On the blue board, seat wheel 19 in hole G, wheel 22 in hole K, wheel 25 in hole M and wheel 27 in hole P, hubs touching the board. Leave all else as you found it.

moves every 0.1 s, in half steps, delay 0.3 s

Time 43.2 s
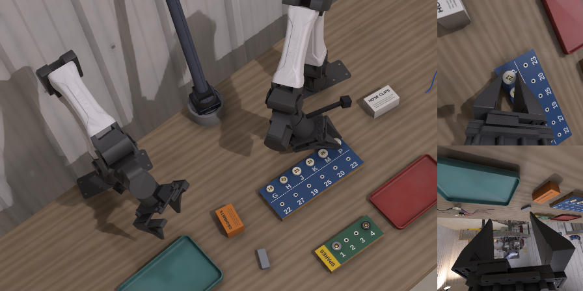C558 R434883431553580471544503590075 L537900491552585493488499401026

hold
L497502495
L498504493
L499508498502500499500
L501510502507500498500
L503514505509500497500
L503514505510500495500
L504512501504502493500
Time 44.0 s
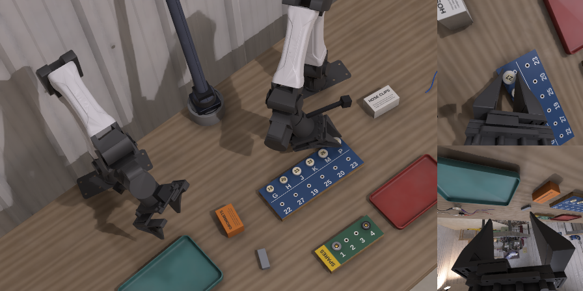C558 R434883431553580471544503590075 L537901492552585495488501401026

L504512499501502490500
L502516501498500493500
L498522501497500497500
L497520503
L498516501498498499500
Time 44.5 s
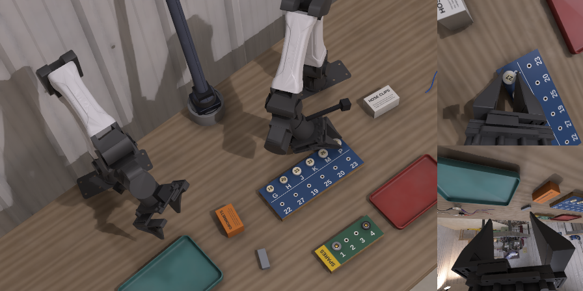C558 R434883431553580471544503590075 L537903492554584496487504401026

hold
hold
L499508502500498500511
hold
hold
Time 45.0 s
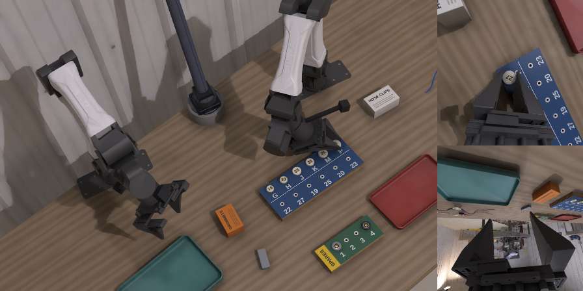C558 R434883431553580471544503590075 L537904492554584496488503401026

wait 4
L499484496498498501500
L502458492496498501500
L510424495494498500500
L520392502
L539376524497500497500
L558378551506500494538
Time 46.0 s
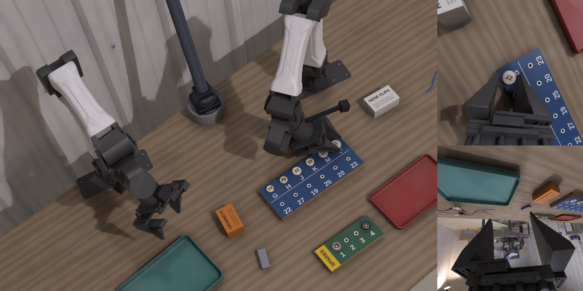C558 R434883431553580471544503590075 L537903492554584496488503401037

L563404567514504490500
L561432567518506489500
L543458551
L526478531515506492500
hold
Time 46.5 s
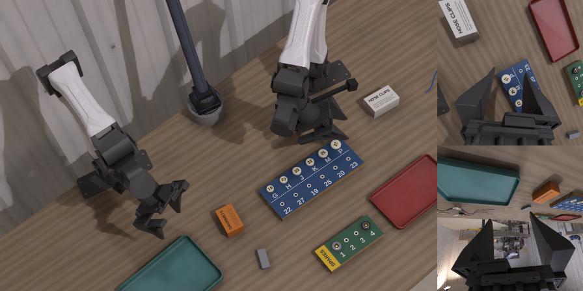C558 R434883431553580471544503590075 L544883497553584493491497400075

hold
L508498507
hold
hold
hold
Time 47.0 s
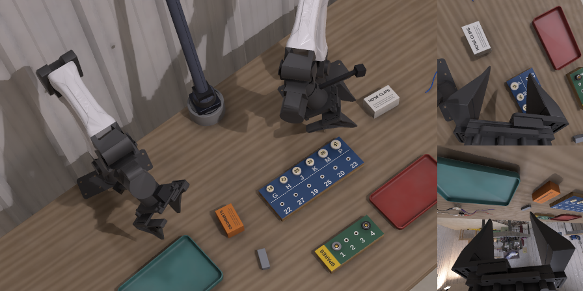C558 R434883431553580471544503590075 L547881500554584496489502401075

hold
hold
hold
hold
hold
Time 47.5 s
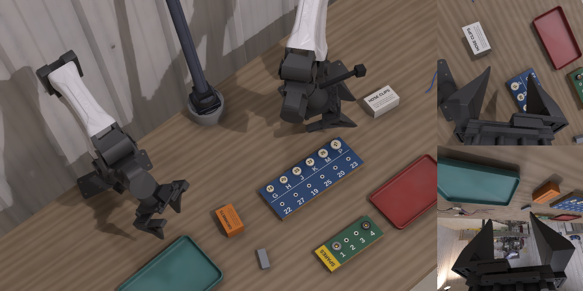C558 R434883431553580471544503590075 L547881500554584496489502401075

hold
hold
hold
hold
hold
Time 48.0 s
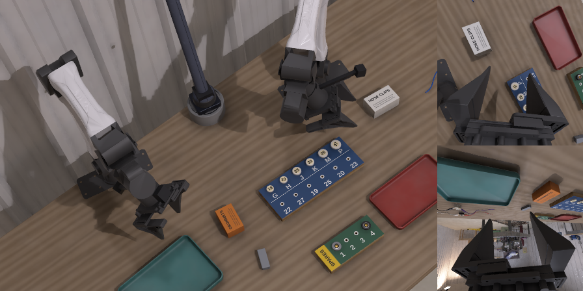C558 R434883431553580471544503590075 L547881500554584496489502401075

done
